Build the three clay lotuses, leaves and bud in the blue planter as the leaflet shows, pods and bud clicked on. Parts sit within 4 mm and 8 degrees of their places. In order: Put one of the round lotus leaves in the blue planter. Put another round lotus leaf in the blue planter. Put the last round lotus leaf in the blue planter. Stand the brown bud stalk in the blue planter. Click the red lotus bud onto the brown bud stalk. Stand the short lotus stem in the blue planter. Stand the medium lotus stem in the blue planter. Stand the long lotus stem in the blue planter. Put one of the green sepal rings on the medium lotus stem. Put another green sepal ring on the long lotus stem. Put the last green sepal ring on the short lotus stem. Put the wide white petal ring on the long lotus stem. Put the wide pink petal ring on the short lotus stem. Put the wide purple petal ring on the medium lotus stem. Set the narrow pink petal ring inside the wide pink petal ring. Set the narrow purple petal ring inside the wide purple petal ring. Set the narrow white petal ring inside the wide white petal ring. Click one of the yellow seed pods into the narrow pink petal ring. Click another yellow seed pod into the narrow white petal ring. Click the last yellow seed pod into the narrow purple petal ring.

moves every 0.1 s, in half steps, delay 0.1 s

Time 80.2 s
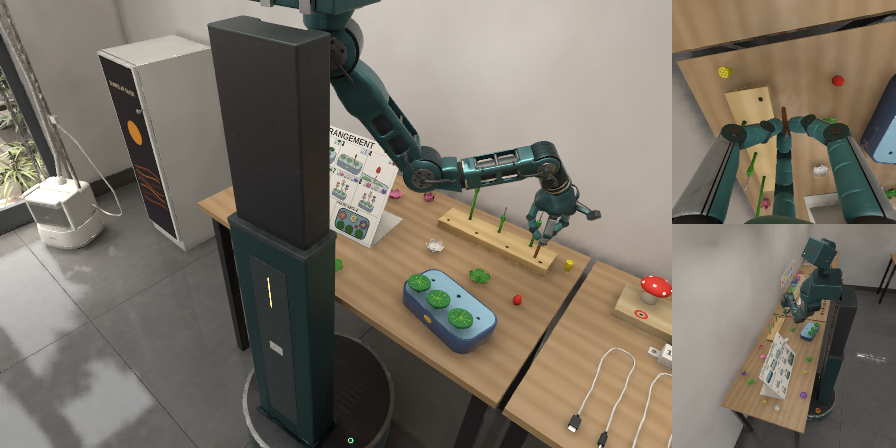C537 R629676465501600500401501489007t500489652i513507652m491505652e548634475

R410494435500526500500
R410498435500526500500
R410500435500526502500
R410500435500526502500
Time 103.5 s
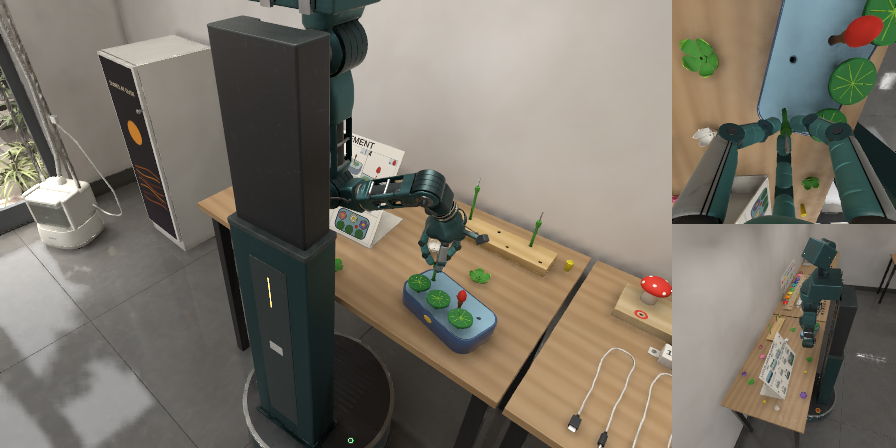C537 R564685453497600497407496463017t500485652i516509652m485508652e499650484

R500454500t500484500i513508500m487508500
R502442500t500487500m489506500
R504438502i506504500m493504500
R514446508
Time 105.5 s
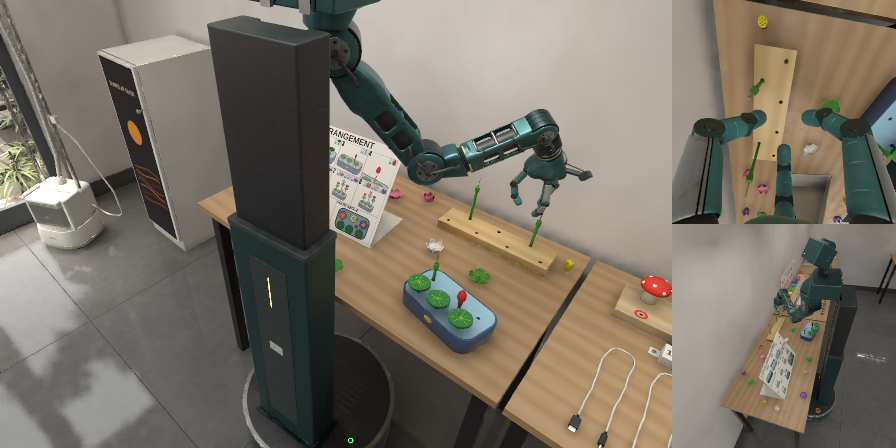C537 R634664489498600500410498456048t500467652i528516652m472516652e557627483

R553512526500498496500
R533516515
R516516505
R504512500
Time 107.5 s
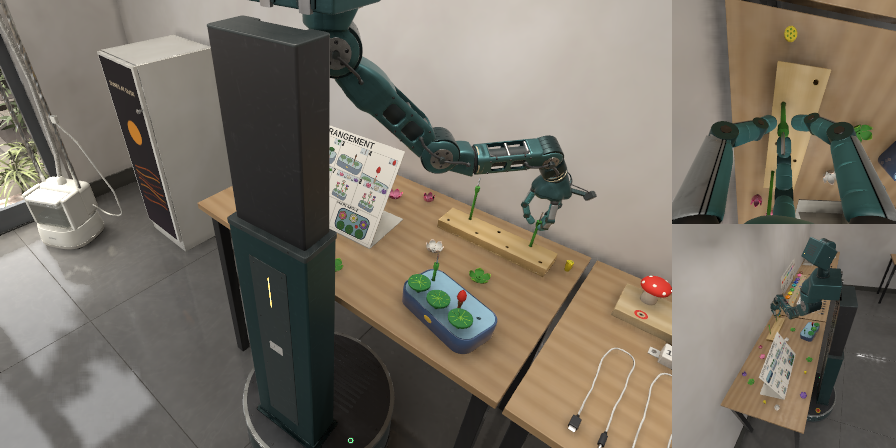C537 R643682493500600500410500456019t500482652i515509652m485509652e561623485

Rt500504500i496498500m504497500
Rt500504500i496497500m504497500
R500498500t500504500i496497500m505497500
R500492500t500501500i498499499m502499499
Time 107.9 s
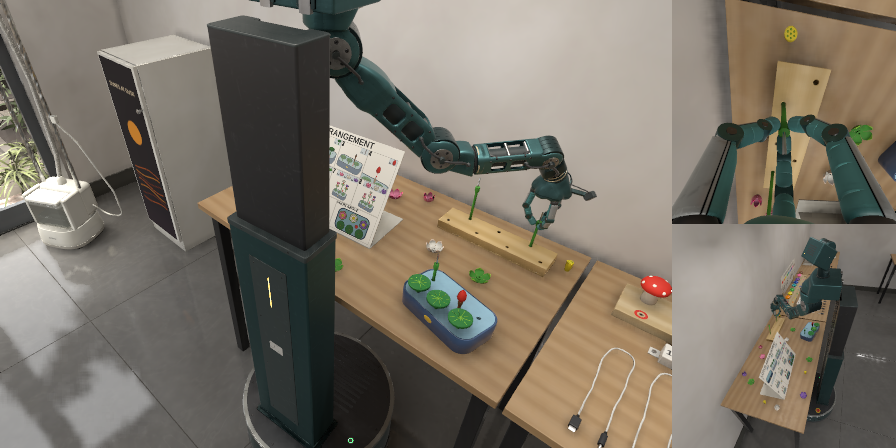C537 R643682493500600500410500456011t500486653i512507653m488507653e561623485

R500486500t500504498i494497496m506496496
R500470500t500507496i490494493m510494493
R498456500t500508495i489494493m511494493
R498448496i490494494
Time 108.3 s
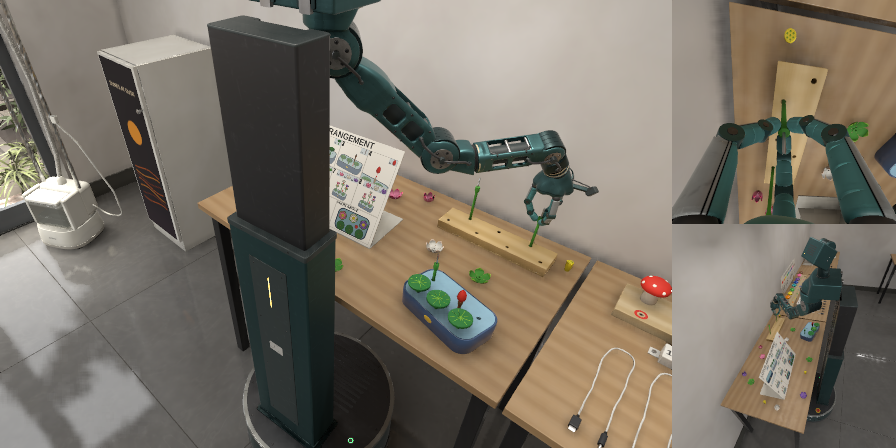C537 R643676493500600500410500456009t500487652i511506652m489506652e561623485

R492448490502502500500
R481456477502506500500t500507497
R469468461500508502500
R454480442500510502500
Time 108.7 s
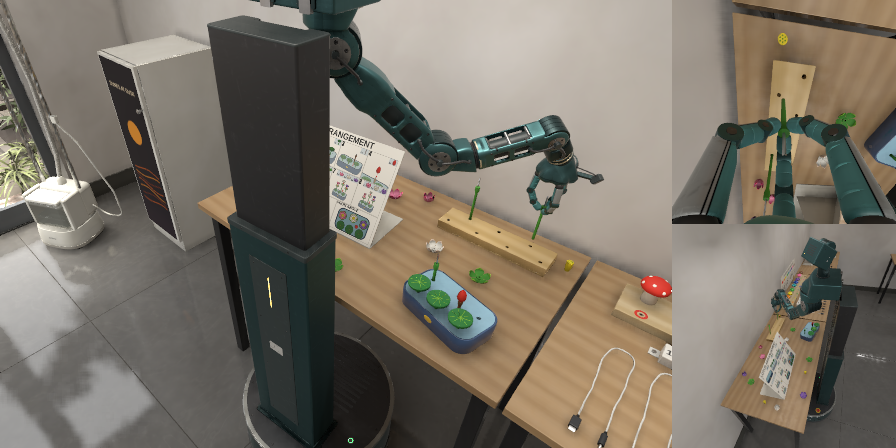C537 R639667488500600500409500459009t500487652i511506652m489506652e559626482

R443486428500514500500
R435490420500516500500
R433492418500516502500
R431496416498516502500
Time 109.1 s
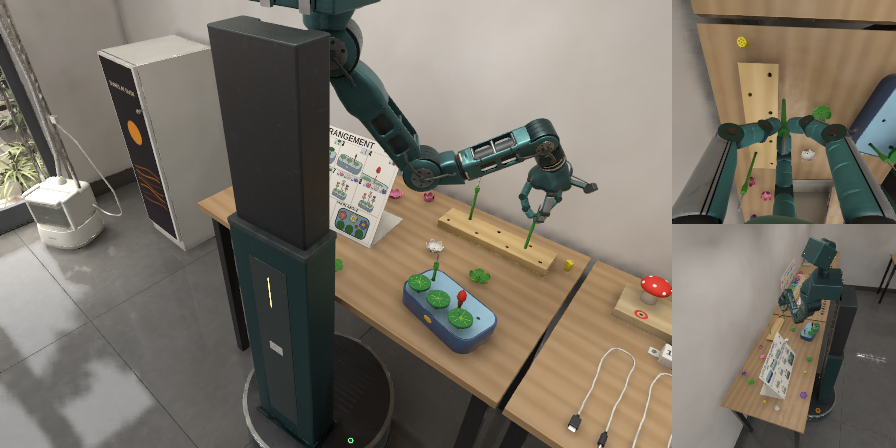C537 R626664472501600501405501469009t500487652i511506652m489506652e549633476

R433498416498516502500
R433500418500516502500
R433500418500518502500
R433500416500518502500
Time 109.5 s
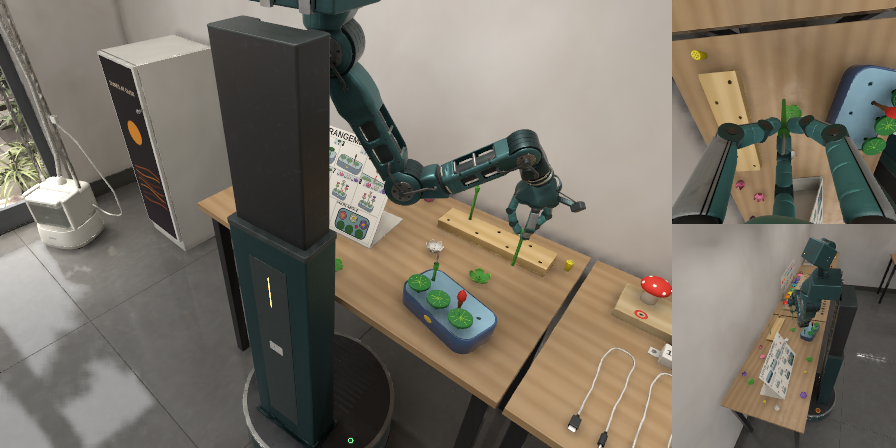C537 R611664454501600500402501481009t500487652i511506652m489506652e539638470

R433500416500516502500
R431502418500516502500
R431502418498518500500
R435504422498518500500
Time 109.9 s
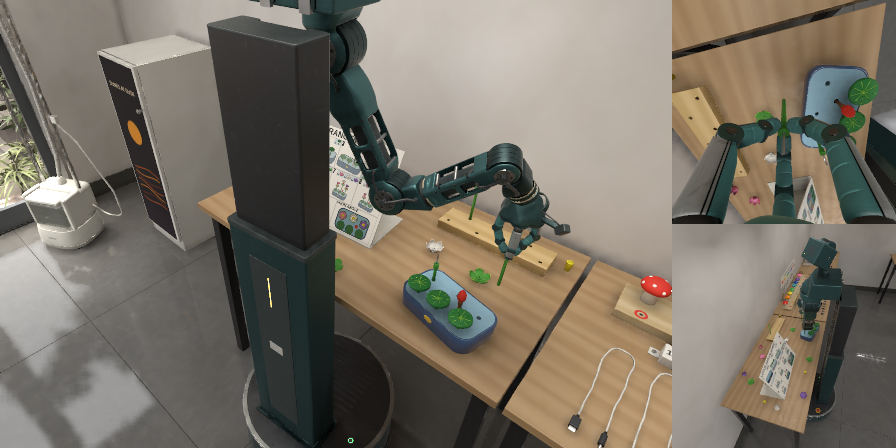C537 R596664436501600501400501494009t500487652i511506652m489506652e531641464

R439506426500516502500
R450510438500512502500
R462514453498510500500
R477518473498506500500
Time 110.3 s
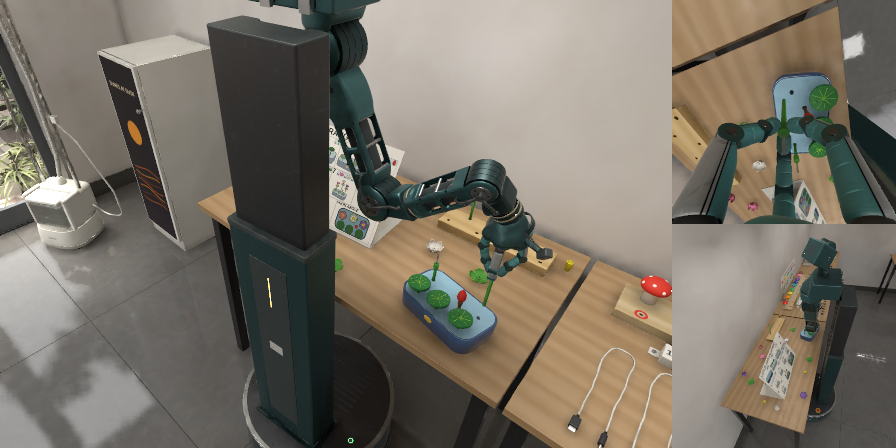C537 R585666422501600500400501504009t500487652i511506652m489506652e525642461

R490516488
R498510496
hold
hold
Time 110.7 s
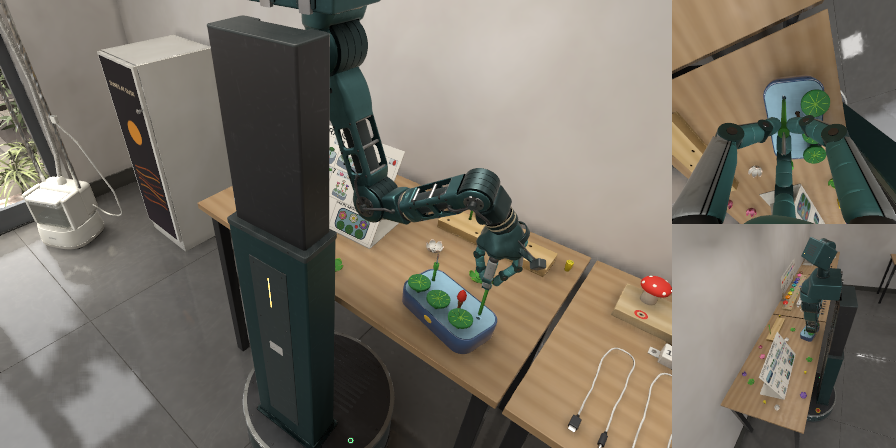C537 R584669421500600500400500505009t500487652i511506652m489506652e524643461

hold
R500500500
R500504500
R500508500
R502510500
R502510500t500508496i491494495m509493495
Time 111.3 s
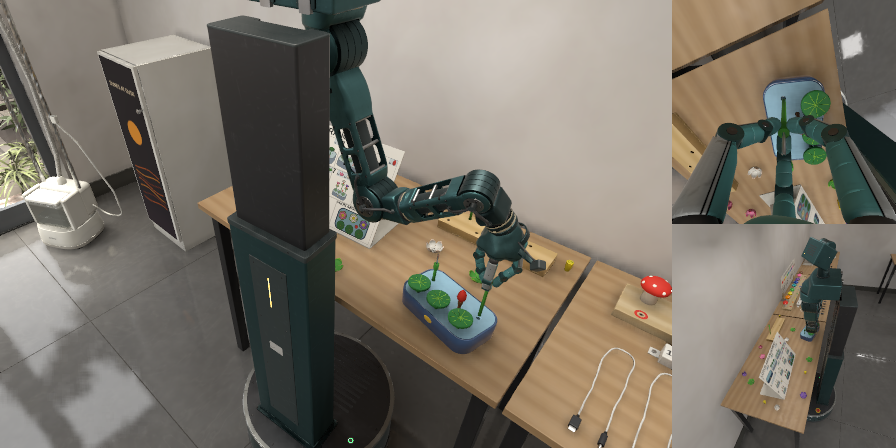C537 R584670421500600500400500505009t500487652i511506652m489506652e523643461

R500510500
R500512500
R500512500
R500510502
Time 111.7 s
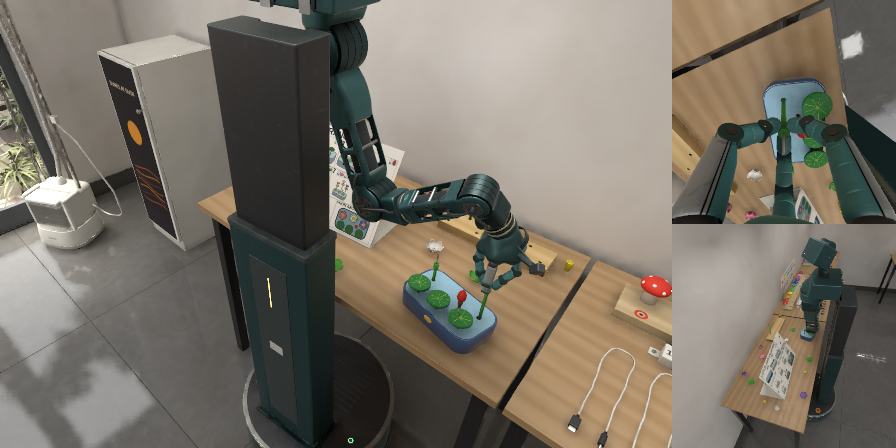C537 R584672421500600500400500505009t500487652i511506652m489506652e523643462

R500510502
R500510502
R500510502i491494495m510493494
R500510500498500500500i491494495m510493494
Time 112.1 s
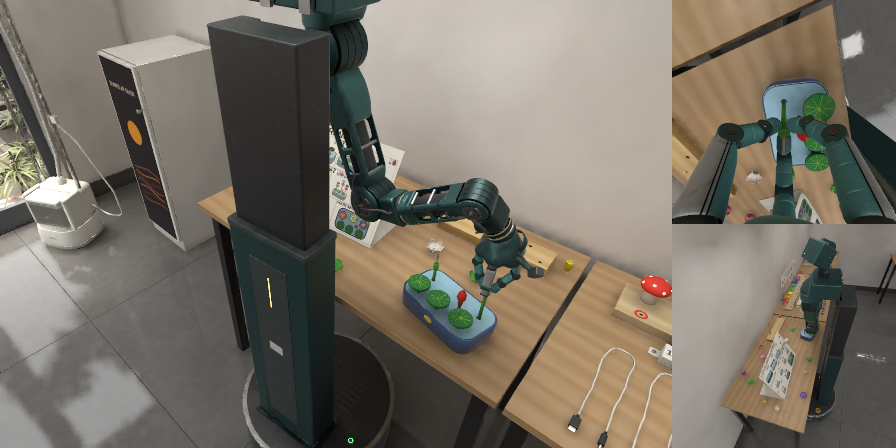C537 R584674421500600500400500505009t500487652i511506652m489506652e522644463

R500512500i491494495m509493494
R500510500i491494495m509493494
R498510500i491494495m509493494
R500510500i491494495m509493494
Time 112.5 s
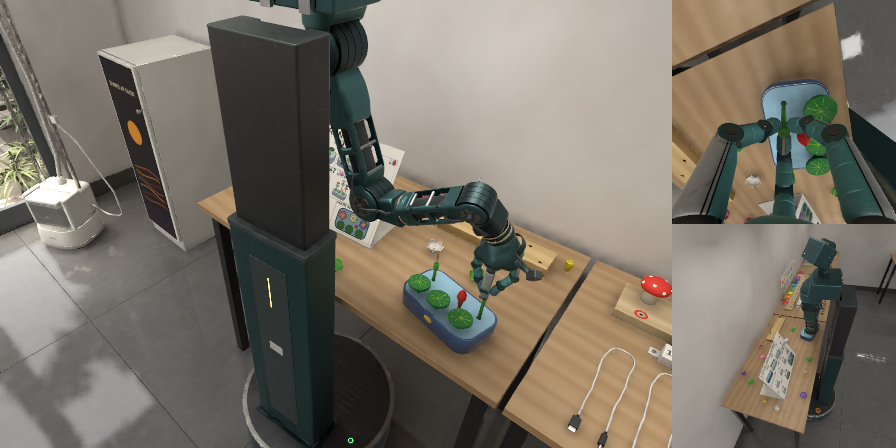C537 R584677421500600499400500505009t500487652i511506652m489506652e521644464

R500510500i491494495m509493495
R500506500i491494495m509493495
Ri491494495m509493495
Ri491494495m509493494
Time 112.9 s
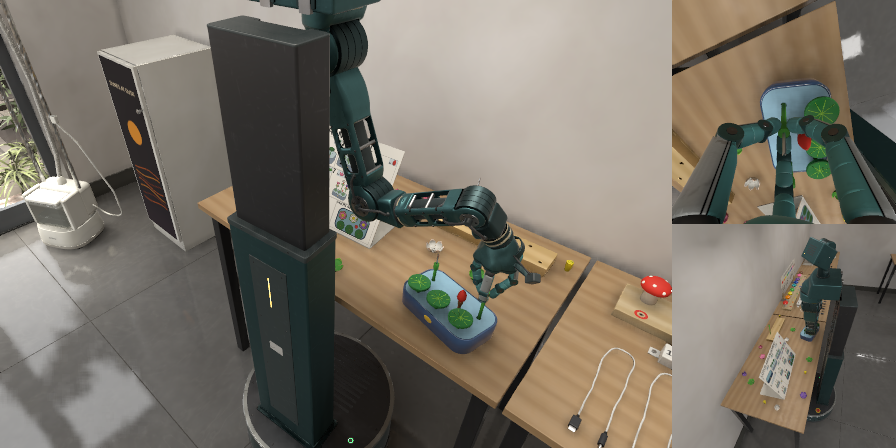C537 R584678421500600499400500505009t500487652i511506652m489506652e521644464

Ri491494495m509493494
Ri491494495m509493494
Rt500504498i496497498m505496498
Rt500500501i499500500m500500501
R500498502t500499500i501500500m499501500
Rt500498500i501501500
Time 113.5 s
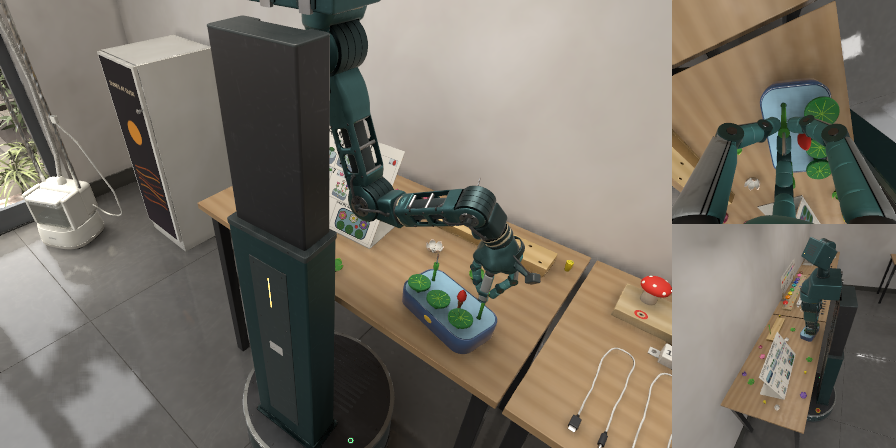C537 R584678421500600499400500505011t500486652i512507652m488507653e521644464

R500496500t500498499i502501499m498501499
R500490500t500497500i502501500m498501500
R500476500t500492500i508504500m492505500
R500458500t500486500i512507500m488507500
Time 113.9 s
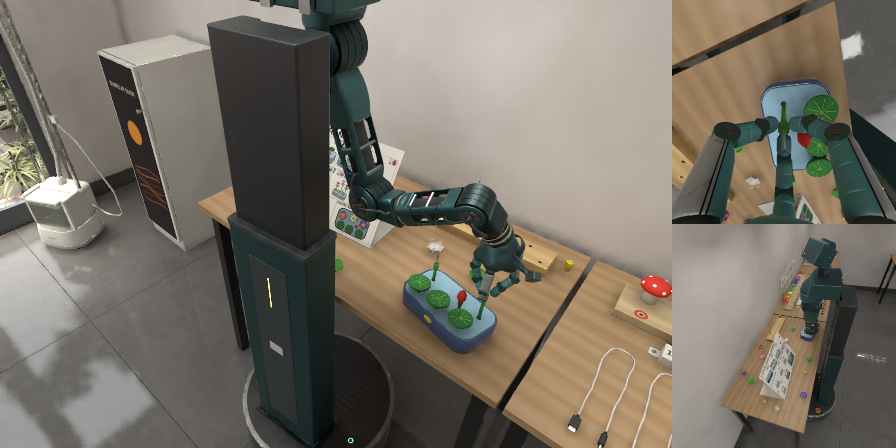C537 R584676421500600499400500505018t500482652i515509652m485509652e522644463

R500444500t500486500i513508500m487508500
R500434502
R502438512500498500500
R507452530500494502500
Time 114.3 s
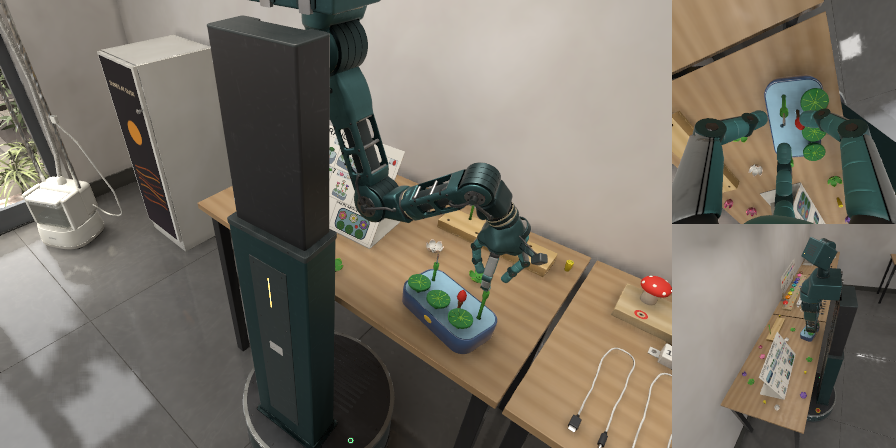C537 R585663422501600499400501504047t500468652i527516652m473516652e525642460

R512466554502490502500
R517478577502484502500
R521486595502482500500
R524490605502480500500
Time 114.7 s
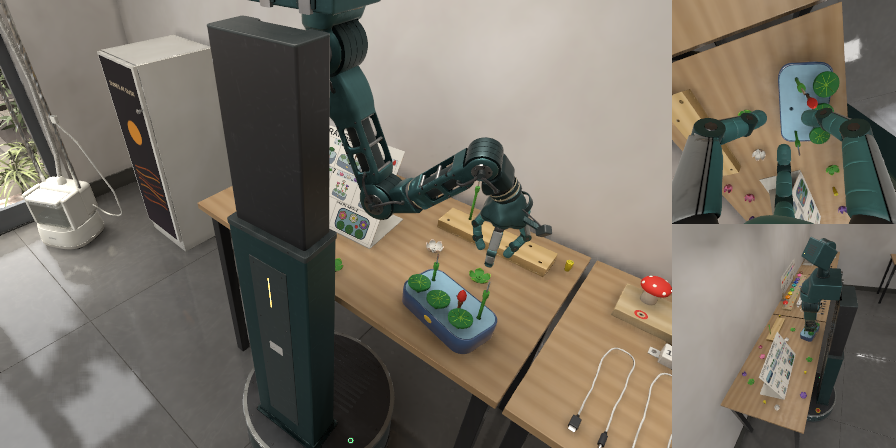C537 R588658437500600499400500494048t500468652i528516652m472516652e528642465

R524492609502478500500
R524494609500478500500
R524496607500478500500
R524498609502478500500
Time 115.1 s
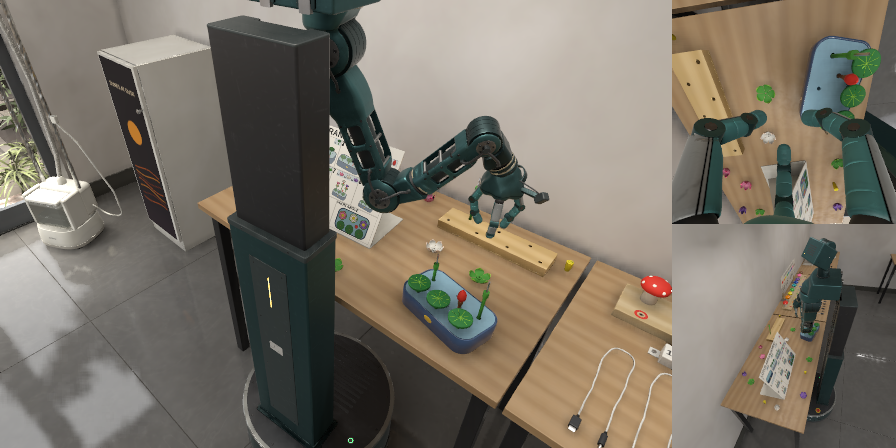C537 R593656461500600499403500478048t500468652i528516652m472516652e530643473

R524498609502478500500
R524498609502480500500
R524498607502480500500
R524498609502478500500
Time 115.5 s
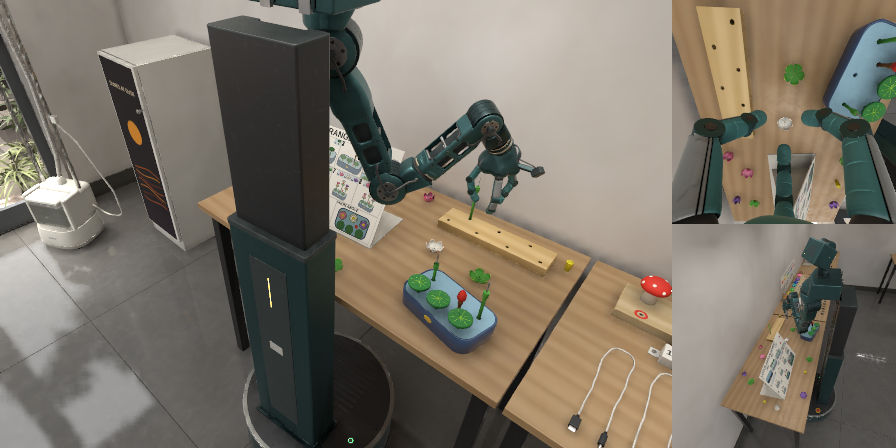C537 R598656484500600499407500463048t500468652i528516652m472516652e533642482

R524500609502478500500
R522500609502478500500
R522502607500480500500
R522502603500480498500
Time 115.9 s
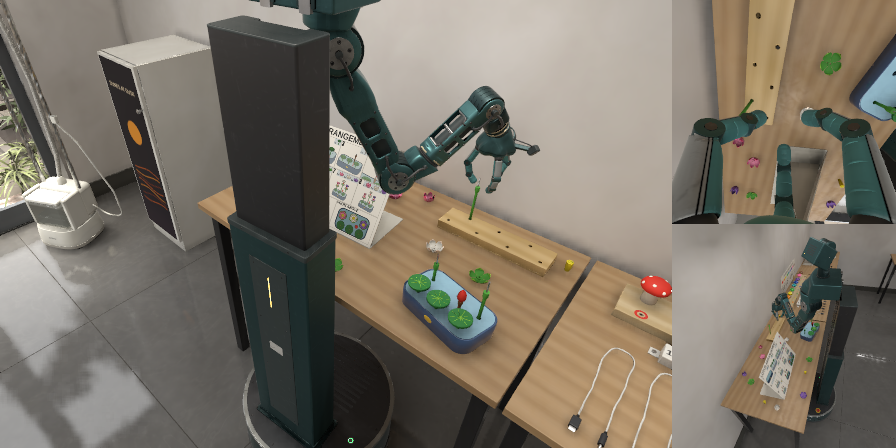C537 R603656508499600499415499448048t500468652i528516652m472516652e538640491

R521506591502482498500
R517510575502486500500
R510514552502490500500
R505516528
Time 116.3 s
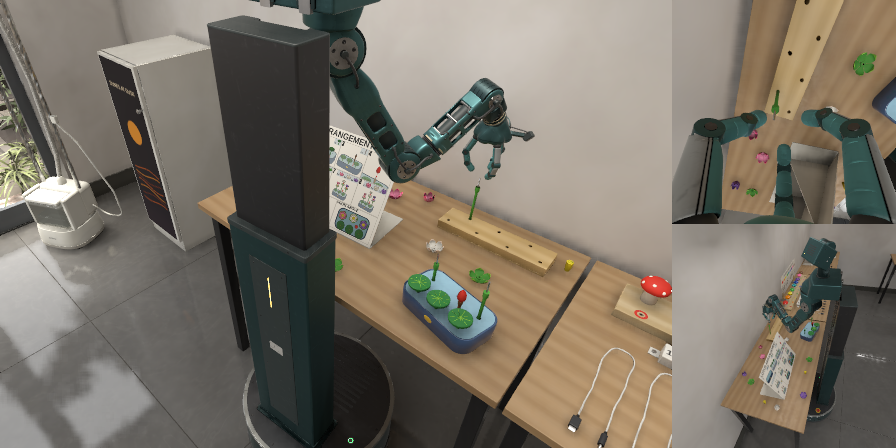C537 R607658524500600499421499439048t500468652i528516652m472516652e541637497

R502514510
hold
hold
R500500500500498500500
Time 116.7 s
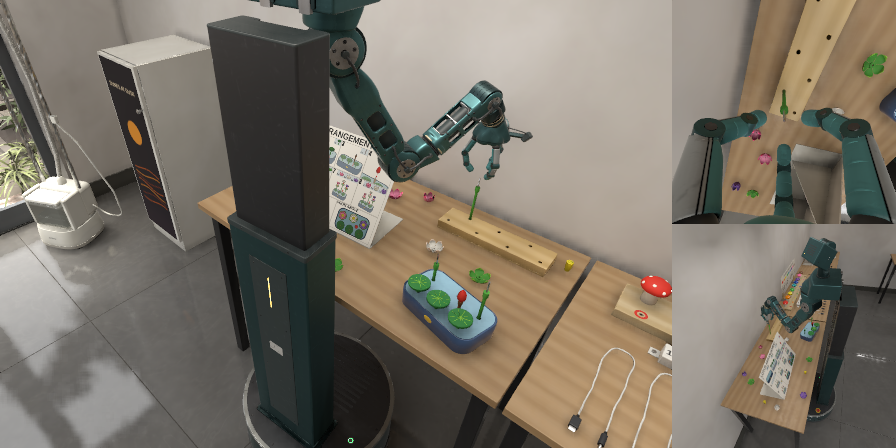C537 R607660526500600500421500439048t500468652i528516652m472516652e540638498

hold
hold
R500504500t500504500i496498500m504498500
R500512500
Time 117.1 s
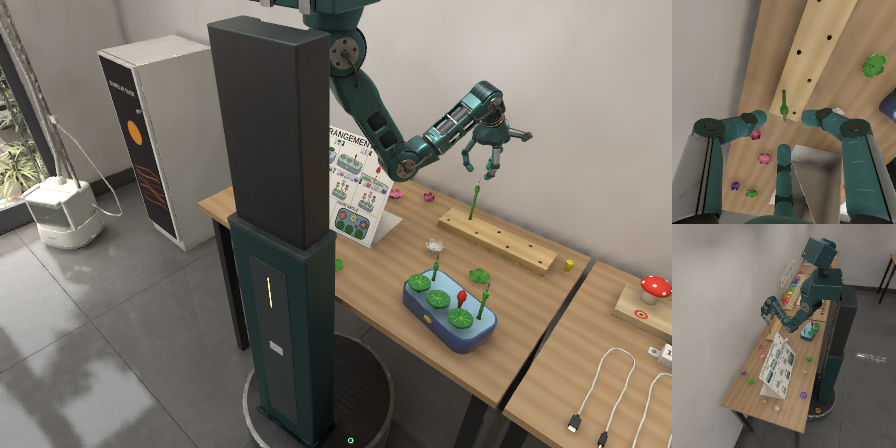C537 R607660526500600500422500438047t500468652i528516652m472516652e540638498

R498522498t500504500
R498532498t500504500i496498500m504498500
R498540500t500504500m504498500
R498542500t500504500i496498500m504498500
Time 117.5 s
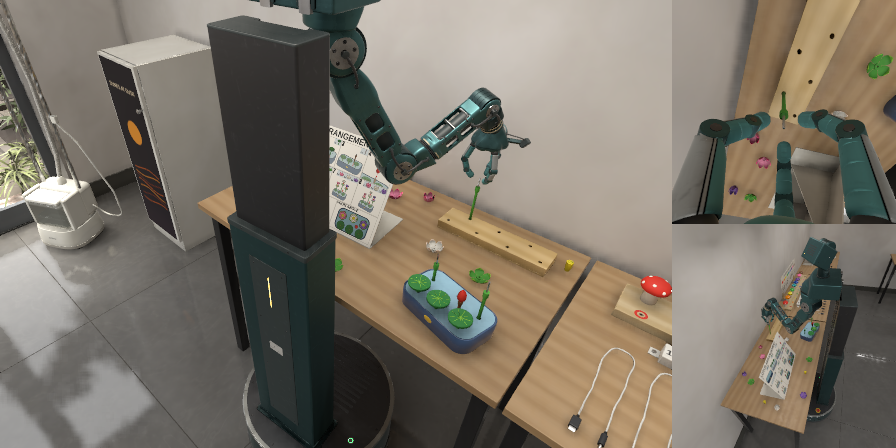C537 R607667526500600500422499438036t500474652i523513652m477513652e538639497

R498540500t500504500i496498500m504498500
R498536500t500504500i496498500m504498500
R500526500502500498500t500504500i496498500m504498500
R500516500t500504500i496498500m504498500
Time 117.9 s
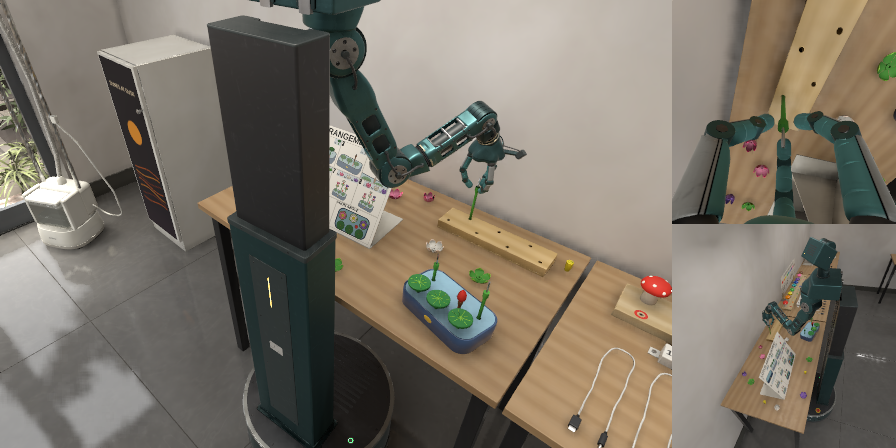C537 R607674526500600500422500438026t500479652i519511652m481511652e535641496

Rt500504500i496498500m504498500
Rt500504500i496498500m504498500
Rt500504500i496498500m504498500
Rt500504500i496498500m504498500
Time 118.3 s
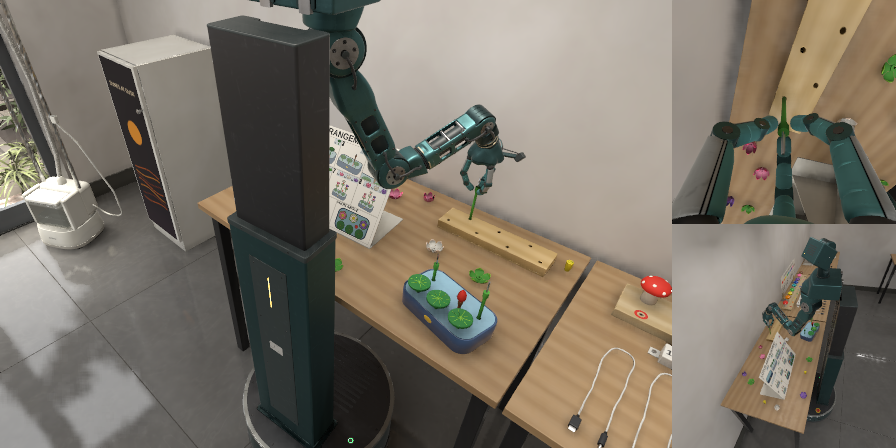C537 R607675526500600500422501438016t500484652i514508652m486508652e534641495

Rt500504500i496498500m504498500
Rt500504500i496498500m504498500
R500494500t500501500i498499499m502499499
R500486500t500503498i494497497m506497497
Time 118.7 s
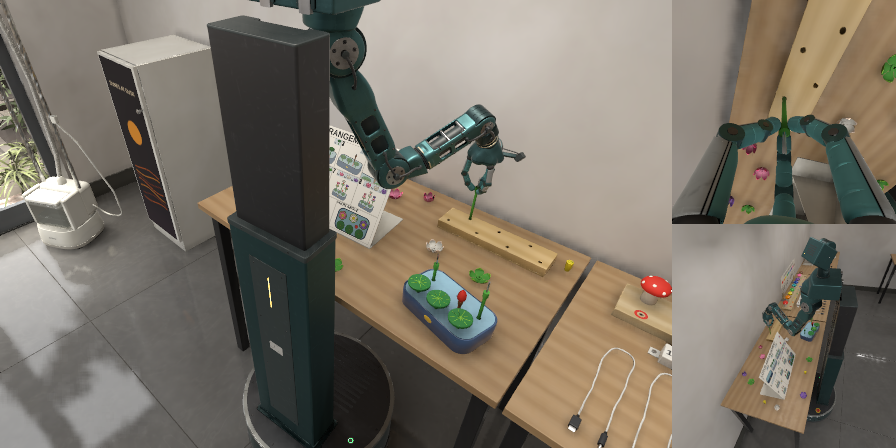C537 R606675525500600500422501438011t500486653i512507653m488507653e534641495

R500470500t500506496i490494494m510494494
R500456500t500508496i489494494m511494494
R500448496m510494494
R498448488500502500500
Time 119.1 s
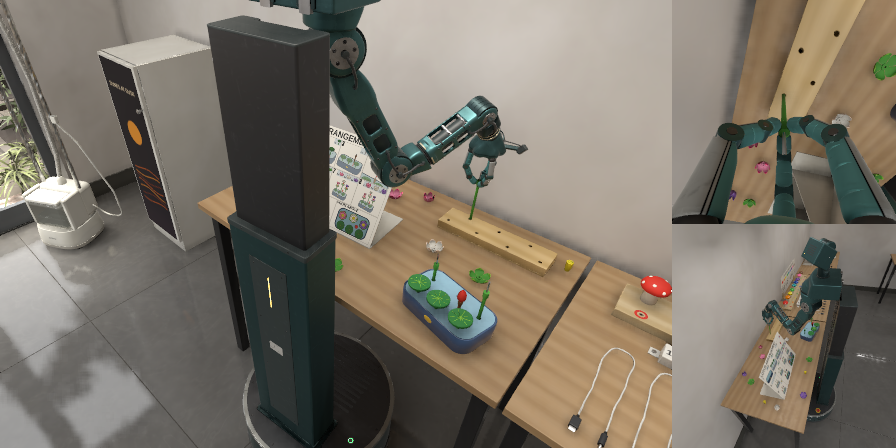C537 R607666525501600500422501438009t500487652i511507652m489506652e537640496

R491456472500504502500
R484468453498508502500
R476478431498512500500
R469484413500514500500
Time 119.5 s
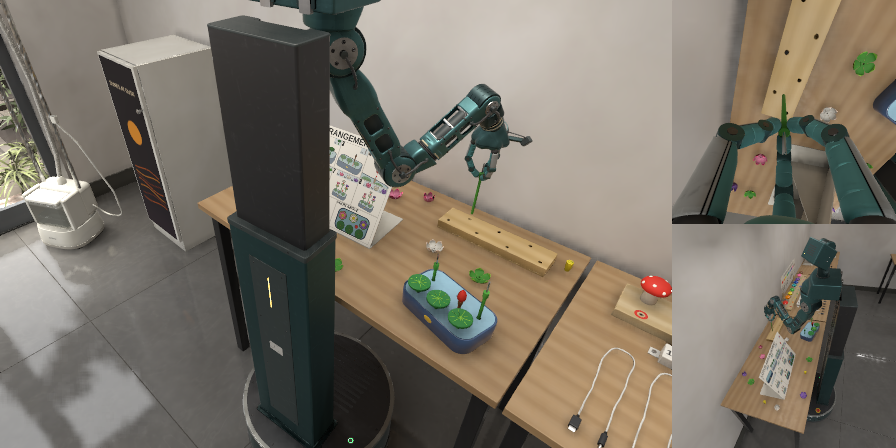C537 R603659516501600500418501443009t500487652i511507652m489506652e537640493

R467490405500516502500
R467492401500516502500
R466496399498516500500
R465498401498516500500
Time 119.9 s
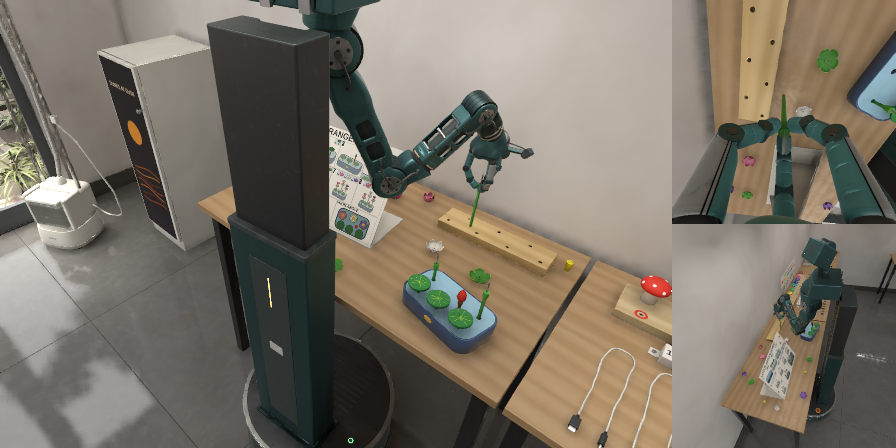C537 R596657494501600500412501453009t500487652i511507652m489506652e531643485

R465498401500516502500
R464498399500516502500
R464500399498516502500
R466500399498518500500
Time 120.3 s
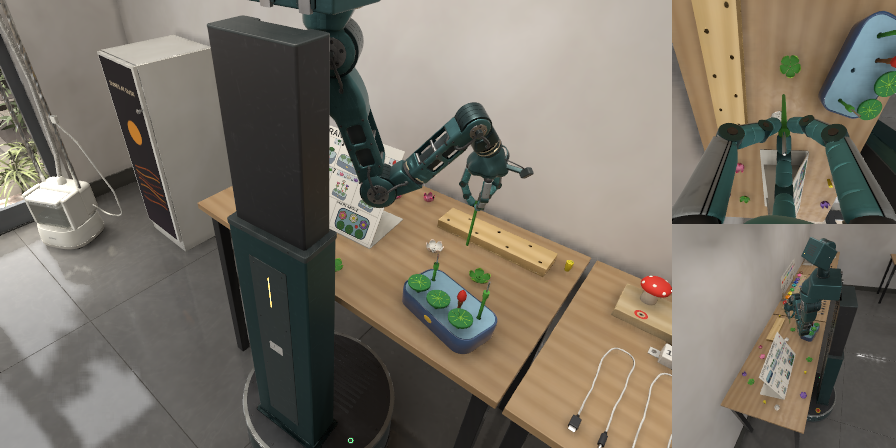C537 R588656473500600501407501464009t500487652i511507652m489506652e526645477

R465502401498518500500
R465504401498516502500
R467504405500516502500
R469506411500516500500
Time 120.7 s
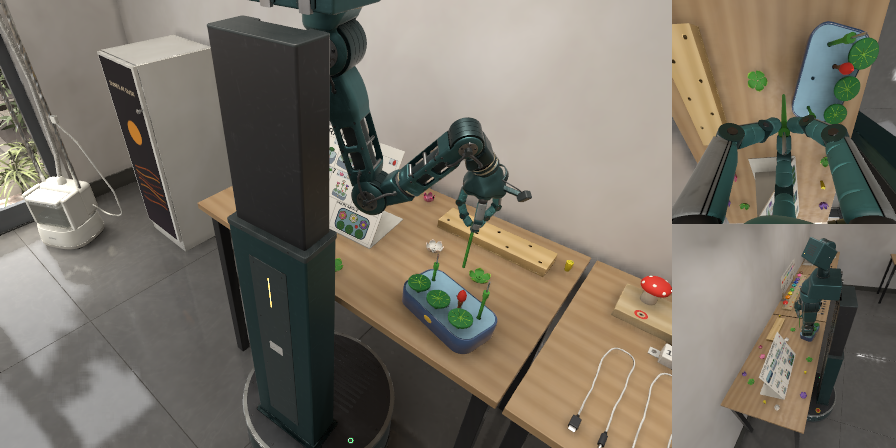C537 R581657452500600501403500476009t500487652i511507652m489506652e522645471

R473510425498514500500
R480514445498510500500
R489516466
R496516486498502502500
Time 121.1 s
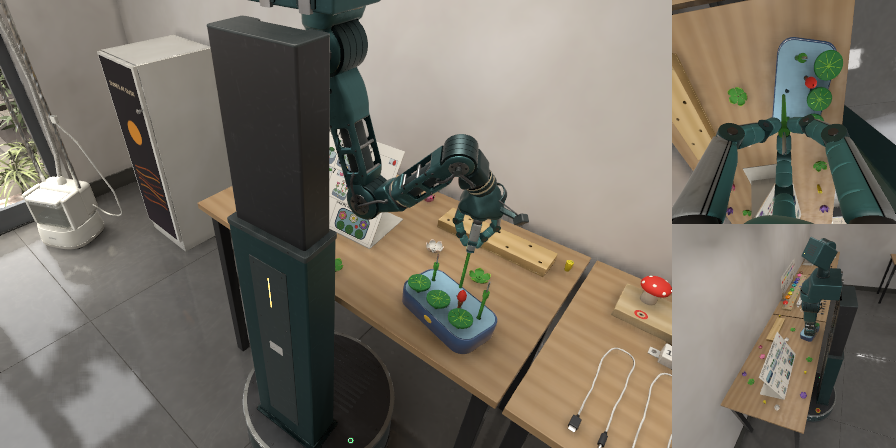C537 R576660439501600501401501483009t500487652i511507652m489506652e520645467

R500510496
hold
hold
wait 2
R500504500
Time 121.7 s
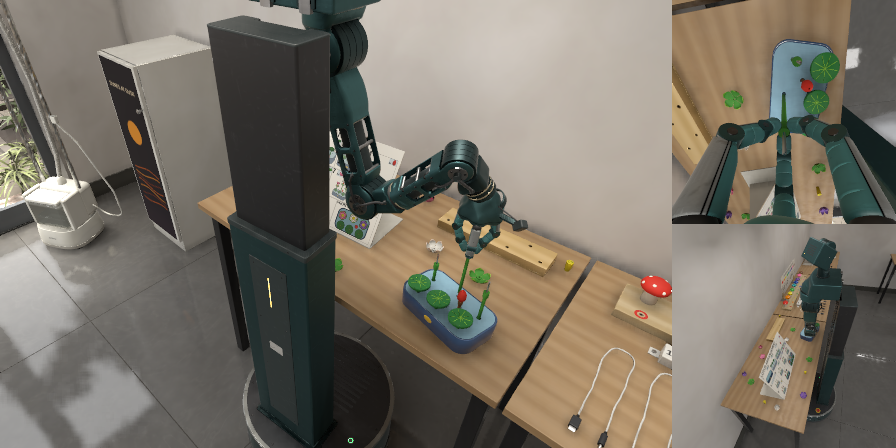C537 R576661438500600500401500484009t500487652i511507652m489506652e519645467

R500508500
R500510500
R502510498
R502510498
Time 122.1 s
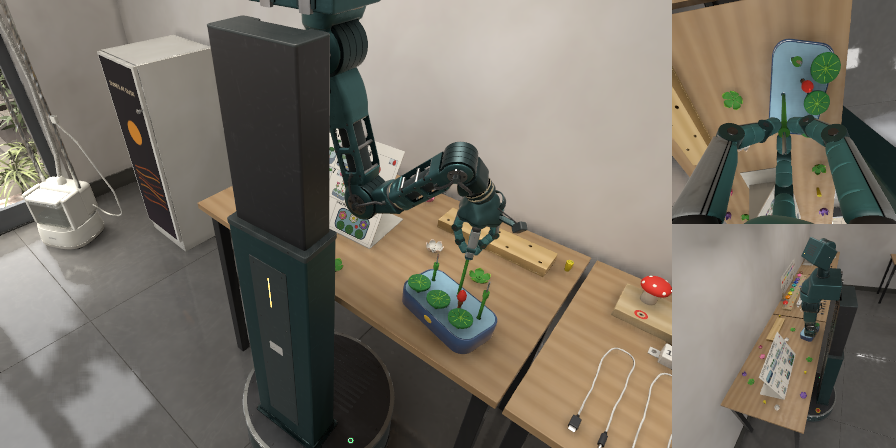C537 R576663438500600500401500484009t500487652i511507652m489506652e519646468

R500510500
R498512502
R500512502500500498500
R500510502
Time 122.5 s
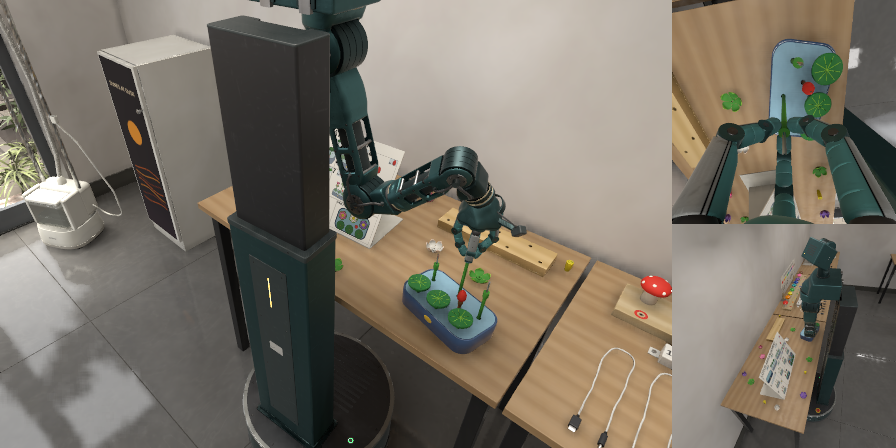C537 R576665438500600500401500484009t500487652i511507652m489506652e517646469

R498510500
R498510500498500500500
R500510502i491493494
R500510504
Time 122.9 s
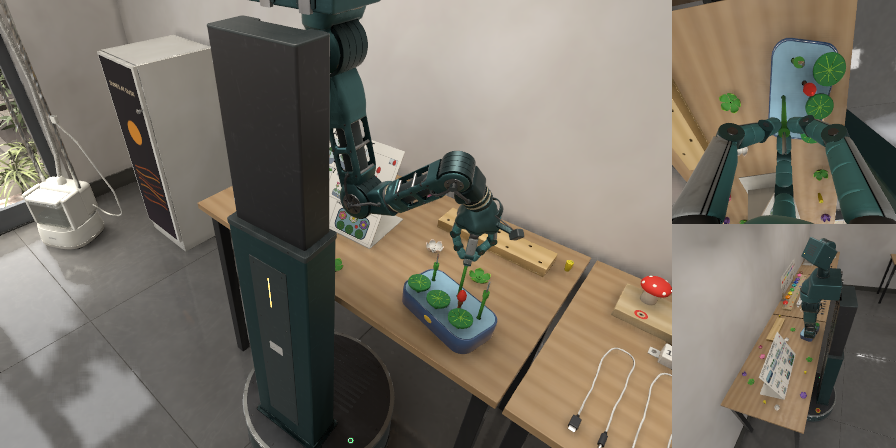C537 R576667438500600499401500484009t500487652i511507652m489506652e516647470

R500510502
R500510500i491493495m509494495
R500510500i491493495m509494495
R500510500i491493495m509494495
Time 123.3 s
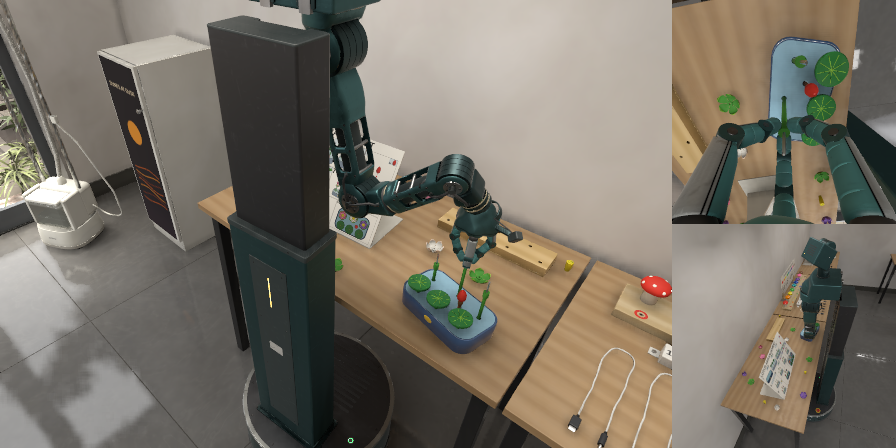C537 R576670439500600499401500484009t500487652i511507652m489506652e515647471

R500508500i491493494
Ri491493494
Ri491493494
Ri491493495m509494495
Ri491493495m509494495
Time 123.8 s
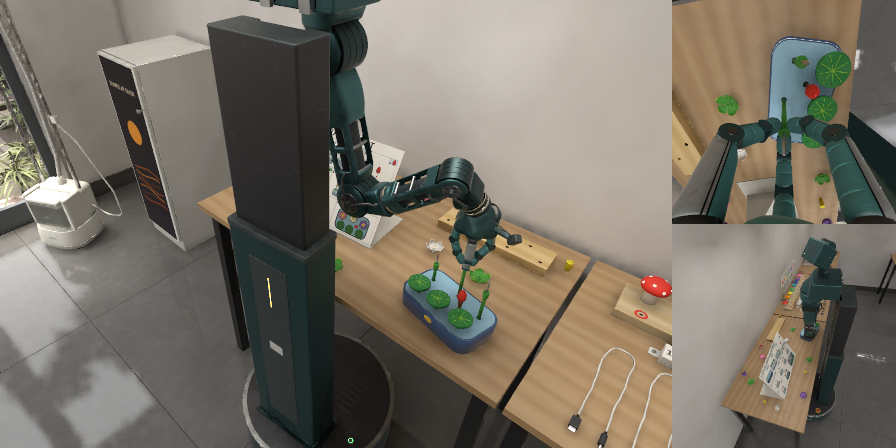C537 R576671439501600499401500484009t500487652i511507652m489506652e514647472

Rt500497500i503501500m497501500
hold
Rt500498499
Rt500498499i503501500m497501500
Rt500495501
Rt500493502i503501500m497501500
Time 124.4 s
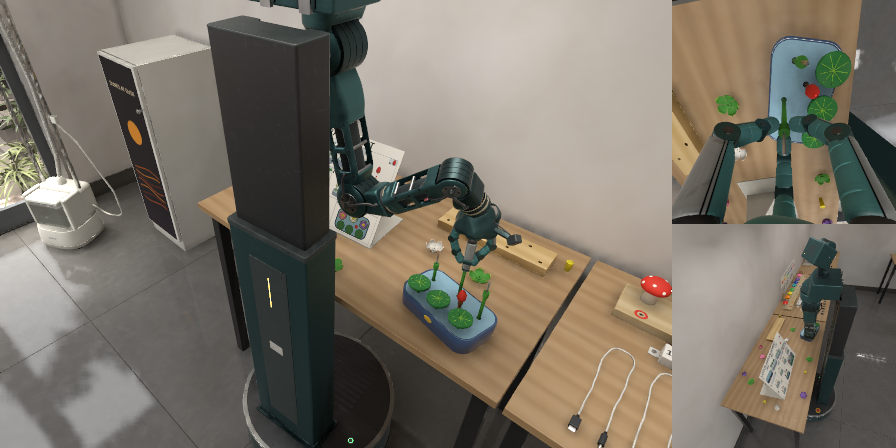C537 R576671439500600499401500484016t500484651i514508652m486508652e514647472

Rt500492502i503501499
Rt500493502m497501500
Rt500493501i503501499
Rt500493501i504502501m497501500
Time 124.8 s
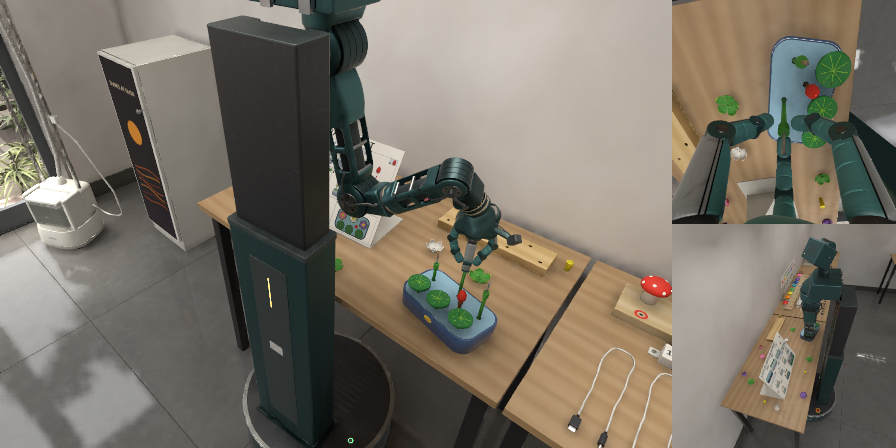C537 R576671439501600499401500484026t500475654i517510651m483510652e514647472

Rt500494501i504502501
Rt500494501i504503501m497501500
Rt500494500i504502500
R500496500t500495500i504502501m497502500
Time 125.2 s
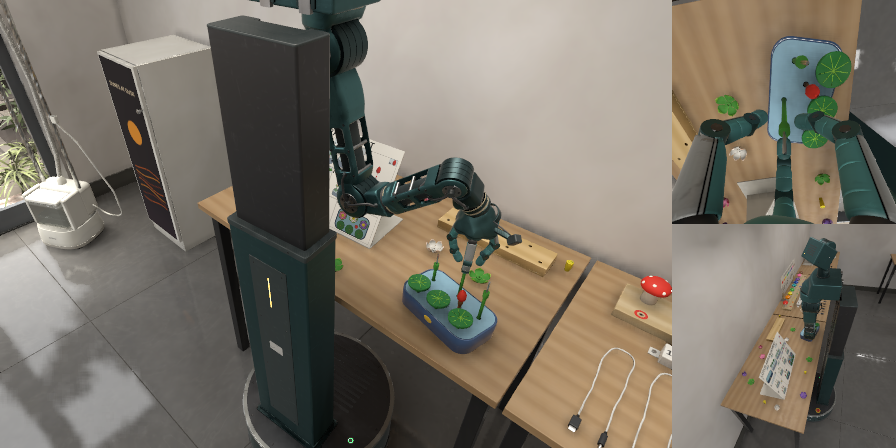C537 R576671439501600499401500484036t500467655i521512652m481511652e514647472

R500490500t500494500i504502501m497502500
R500478500t500494500i504503501m497502500
R500462500t500494500i504502500m496502500
R500448500t500494500i504502500m496502500
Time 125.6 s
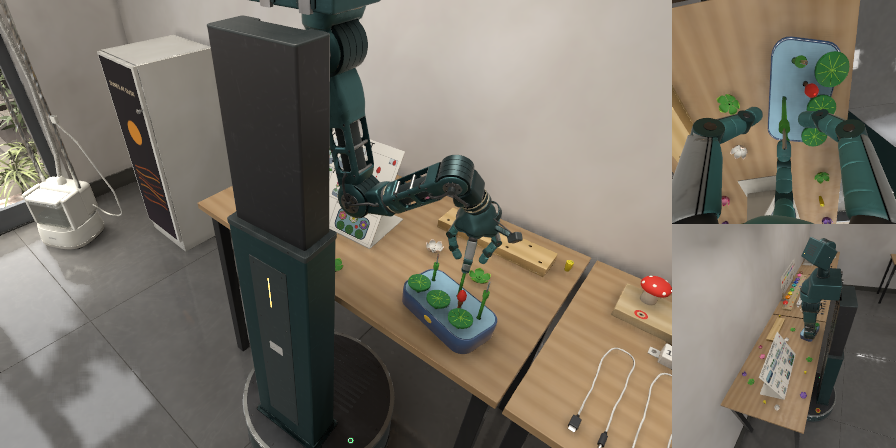C537 R576668439501600499401500484047t500460655i526515653m477513652e516647470

R500440502t500494500m496502501
R506446504500500500500t500494500m496502501
R516462505500498500500t500494499
R530482513t500494499m498501500
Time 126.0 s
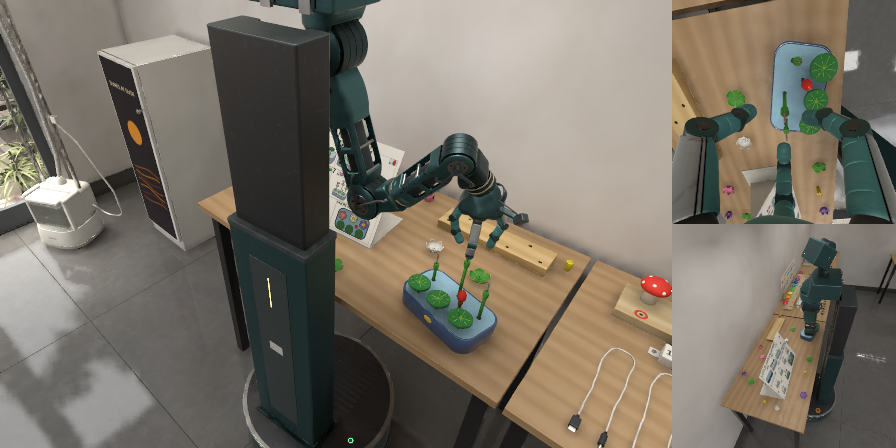C537 R577656439501600499401501483058t500453654i529517653m473516653e523644466

R545504522500496500500t500494499
R549528532500498500500t500493499
R546552542500502500500t500493499
R536572549500506500500t500494499
